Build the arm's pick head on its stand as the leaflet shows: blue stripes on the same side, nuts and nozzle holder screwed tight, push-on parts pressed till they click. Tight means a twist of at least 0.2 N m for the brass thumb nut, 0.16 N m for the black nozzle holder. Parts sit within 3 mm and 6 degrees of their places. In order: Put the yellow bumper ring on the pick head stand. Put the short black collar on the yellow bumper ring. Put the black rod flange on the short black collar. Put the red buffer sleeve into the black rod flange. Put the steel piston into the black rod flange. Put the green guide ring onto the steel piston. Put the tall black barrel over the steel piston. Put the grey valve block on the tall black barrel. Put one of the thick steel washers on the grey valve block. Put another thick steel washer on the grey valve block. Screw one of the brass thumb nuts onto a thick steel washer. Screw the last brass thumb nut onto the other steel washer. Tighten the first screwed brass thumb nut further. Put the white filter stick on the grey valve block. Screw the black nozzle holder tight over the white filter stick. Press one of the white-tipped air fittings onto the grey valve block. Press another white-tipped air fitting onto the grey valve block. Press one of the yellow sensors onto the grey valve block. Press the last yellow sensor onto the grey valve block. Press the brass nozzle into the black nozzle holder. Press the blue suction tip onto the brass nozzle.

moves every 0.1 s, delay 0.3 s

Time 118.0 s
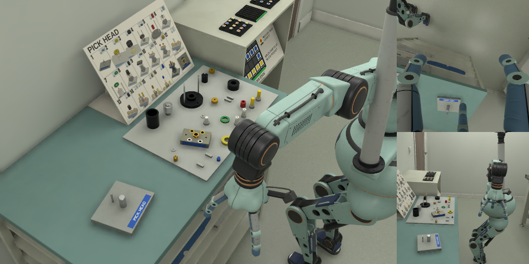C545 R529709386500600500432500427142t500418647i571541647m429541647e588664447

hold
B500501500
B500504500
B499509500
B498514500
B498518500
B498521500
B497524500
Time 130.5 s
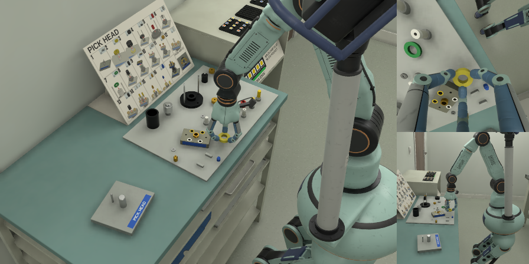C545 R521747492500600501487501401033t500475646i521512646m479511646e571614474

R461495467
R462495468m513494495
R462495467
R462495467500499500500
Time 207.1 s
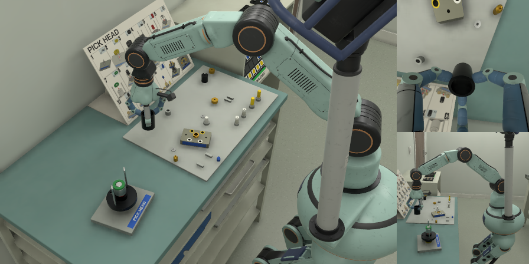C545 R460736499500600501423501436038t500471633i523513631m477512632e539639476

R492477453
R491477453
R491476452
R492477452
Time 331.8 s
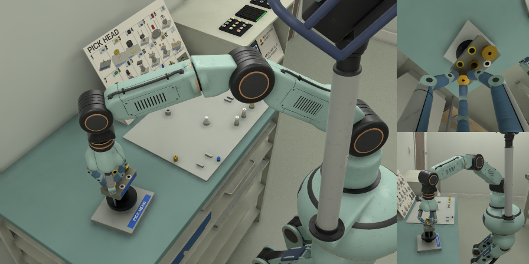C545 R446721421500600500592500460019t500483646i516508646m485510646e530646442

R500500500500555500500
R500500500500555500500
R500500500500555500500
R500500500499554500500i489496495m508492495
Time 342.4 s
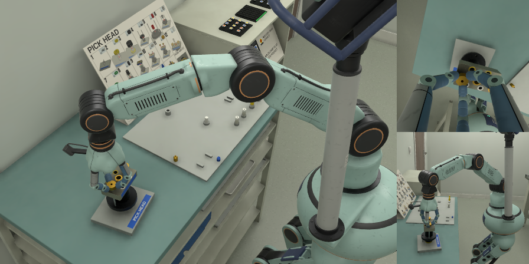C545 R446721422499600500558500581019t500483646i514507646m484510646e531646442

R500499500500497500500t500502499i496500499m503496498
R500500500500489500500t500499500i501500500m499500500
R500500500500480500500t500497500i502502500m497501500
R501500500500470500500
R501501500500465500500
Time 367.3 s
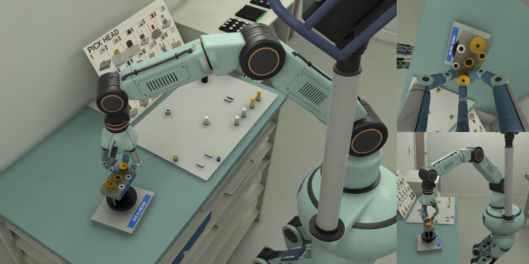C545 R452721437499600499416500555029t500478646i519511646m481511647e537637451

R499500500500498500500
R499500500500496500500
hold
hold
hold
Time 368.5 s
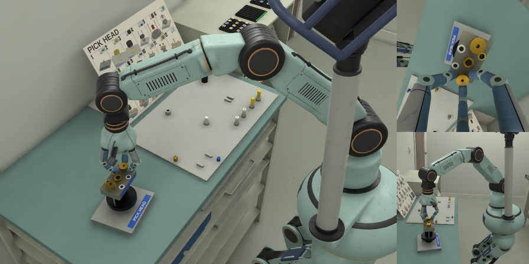C545 R452721437500600499414500552023t500481647i517510646m483510647e536637451

Rt500512494i486491492m515491491
Rt500516491i481489488m520488487
hold
R500499500500501500500t500511494i486492492m514491492
R500499500500503500500t500511495
R500499500500505500500i487492493
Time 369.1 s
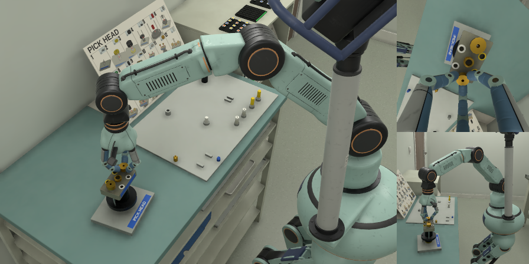C545 R452721437500600499414500552018t500483646i514509645m485509646e536637451

R500499500500506500500
R500499500500506500500
R500499500500505500500t500513494i485492492m515490492
R500499500500505500500t500515493i482491490m517489490
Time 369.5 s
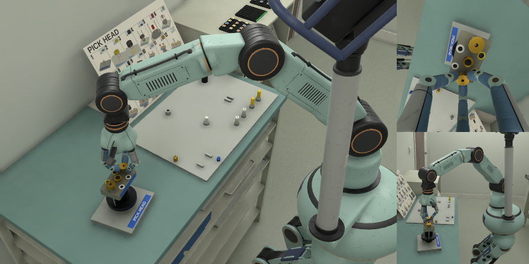C545 R452721437500600500418500557019t500482646i515508646m485509646e536637451

R500499500500506500500t500516492i480490488m518488488
R500499500500506500500t500517491i478490487m519487487
R500499500500505500500m518487488
R500499500500505500500
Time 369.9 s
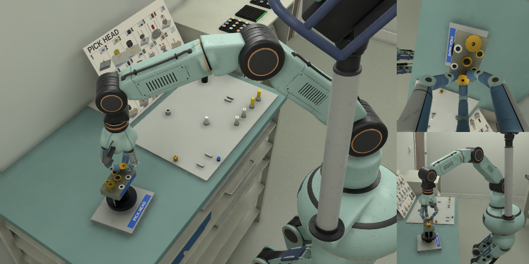C545 R452721437500600500423500564018t500483646i516507646m486509646e536637451

R500499500500506500500
R500499500500506500500
R500499500500506500500
R500499500500506500500i477492487m516486489
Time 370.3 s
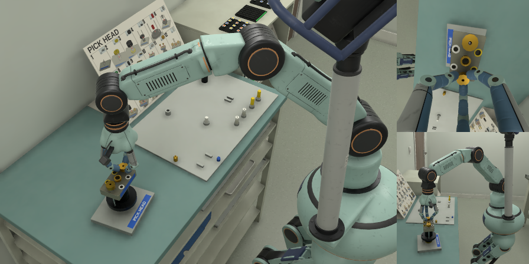C545 R452721437500600499428500570018t500483646i516507646m487509645e536637451

R499499500500505500500
R499499500500506500500
R500500500500506500500i476493487m515485489
R500500500500505500500
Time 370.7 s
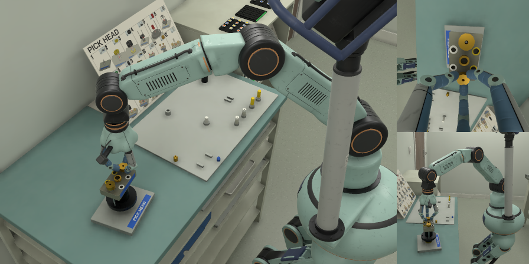C545 R452721437500600499433500575018t500483646i517506646m487510645e536637451

hold
hold
Ri475494487m514484489
hold
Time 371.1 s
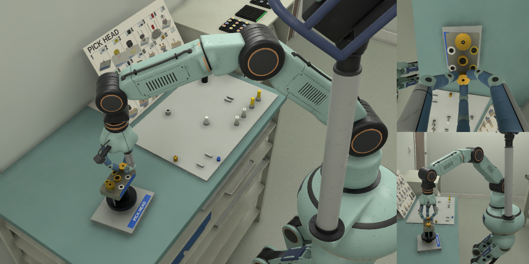C545 R452721437500600499439500579018t500483646i517507646m487509645e536637451

hold
Rt500509496i487496494m508492495
Rt500499500i500499500m501501500
Rt500498500i502501500m499502500
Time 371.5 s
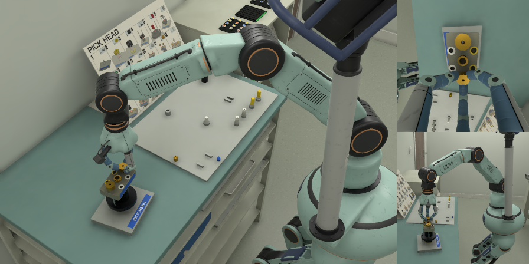C545 R452721437500600499439500579018t500483646i516507646m487508645e536637451

Rt500497500i502501500m498502500
hold
hold
hold
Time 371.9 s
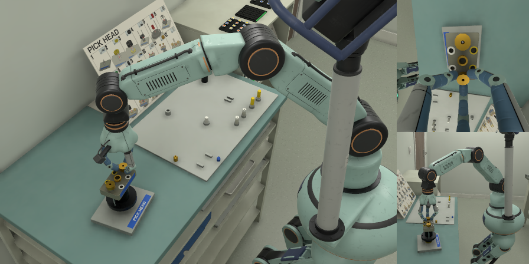C545 R452721437500600499439500579023t500480646i519508646m485510646e536637451

Rt500501500
Rm501500499
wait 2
Rt500499500i501501500m500500499
hold
R500500500500492500500
R501500500500480500500m500500501
R501500500500478500500
R500500500500488500500
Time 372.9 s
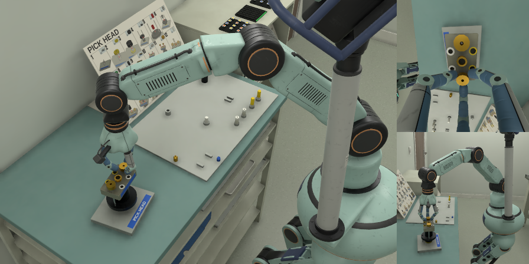C545 R452721437500600499438500578026t500479646i520509646m484511645e536637451

R500500500
hold
hold
hold
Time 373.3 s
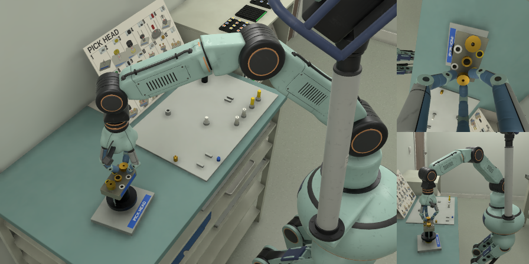C545 R452721437500600499422500562026t500479646i520509646m483511646e536637451

Rt500504501i495500501m502497501
hold
Rt500505500i495499500m503497500
Rt500503499i496498498m504497498
Rt500508496i489494494m511493494
Rt500513492i482490489m517489489
R500500500500501500500t500511494i485492491m515491491
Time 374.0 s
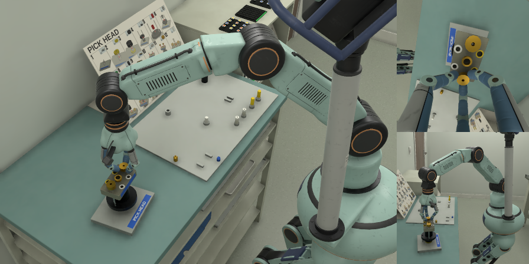C545 R452721437500600499422500562021t500482647i516509647m484510647e536637451

R500500500500503501500
R500499500500505501500t500511495i485492492
R500499500500506500500
R500499500500506500500m514491492
R500499500500505500500
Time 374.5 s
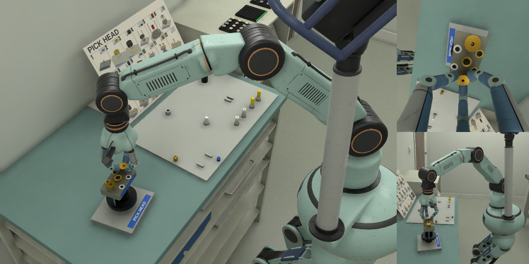C545 R452721437499600499424500565019t500483646i516508646m486509646e537637451

R500499500500505500500t500512494i483492491m515490491
R500499500500506500500t500514493i480491489m516488490
R500500500500506500500t500516492i478490487m518487488
R500500500500506500500t500517491i477490486m519487487
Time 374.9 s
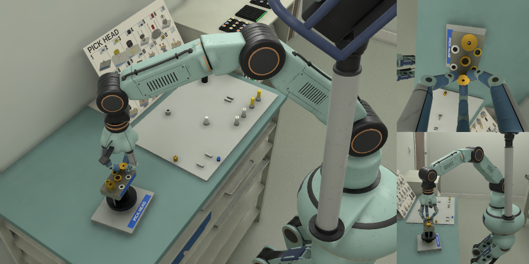C545 R452721437499600500429500571019t500483646i516507646m486510646e537637451

R500499500500506500500
R500499500500506500500i476491486m518487488
R500499500500505500500
R500499500500505500500i475492486m517485488
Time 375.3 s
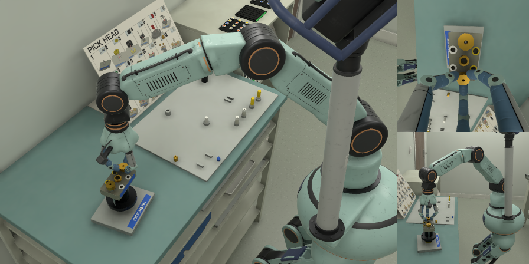C545 R452721437499600500435500576018t500483646i517507646m487509645e537637451

R500499500500506500500
R499499500500506500500
R499499500500506500500
R500500500500506500500i474494486m515485489
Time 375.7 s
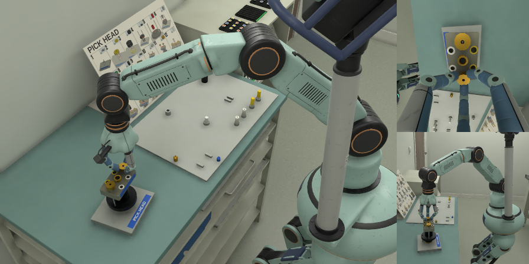C545 R453721437499600500442500581018t500483646i517506646m488510645e537637451

R500500500500506500500
R500499500500507500500
R500499500500507500500m515484489
R500500500500506500500
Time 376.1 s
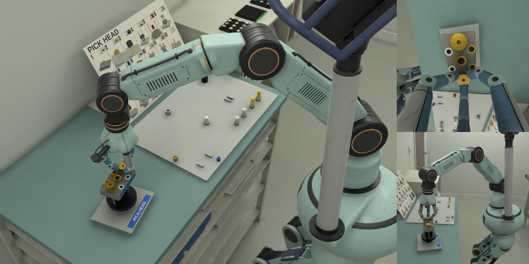C545 R452721437499600499449500586018t500483646i518506646m488510645e537637451

R500500500500506500500
R500499500500506500500t501516492i473495486m514483489
R500499500500505500500
hold
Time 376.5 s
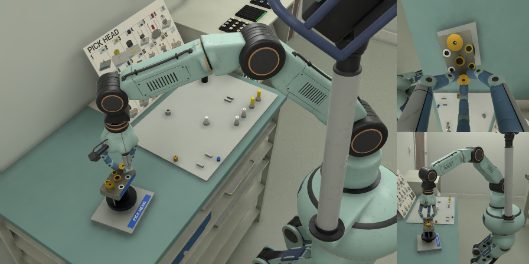C545 R452721437499600499455500590018t500483646i518506646m488509645e537637451

hold
hold
hold
hold
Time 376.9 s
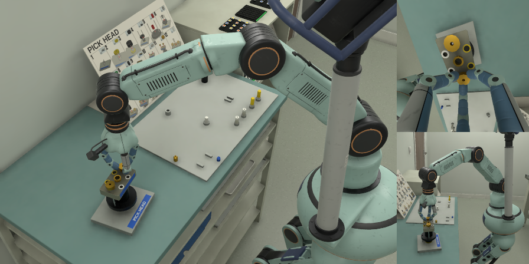C545 R452721437499600499461500592018t500483646i517507646m487508645e537637451

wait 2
R500499501500505500500
R500499501500508500500t501516492m516486489
R500499500500510500500t501516491i473495485
R500498500500510500500
R500498500500510500500
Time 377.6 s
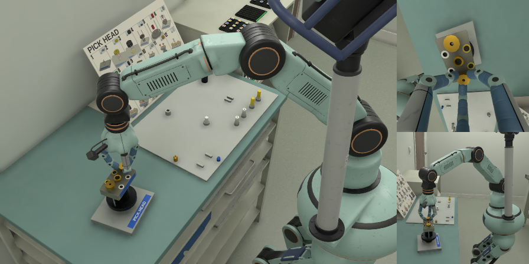C545 R453721437499600500465500594017t500483646i517507646m487507645e537637451

R500499500500510500500t501516492
R500499501500510500500
R500498501500509500500
R500498500500506500500
